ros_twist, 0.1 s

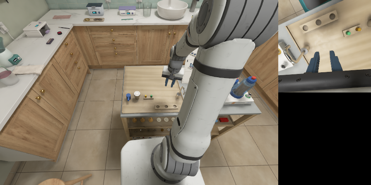R 459 -91 152, 0 0 -100, 36 93 0, 25. Base. Camera -3 143 703, 60 -6 -80, -10 -100 0

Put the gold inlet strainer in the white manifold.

twist: {linear: {x: 0.016, y: 0.217, z: -0.089}, angular: {x: -0.01, y: 0.01, z: 0.67}}
gripper: {position: 0.025}
cmd_vel: {linear: {x: 0.000, y: 0.000}, angular: {z: 0.00}}
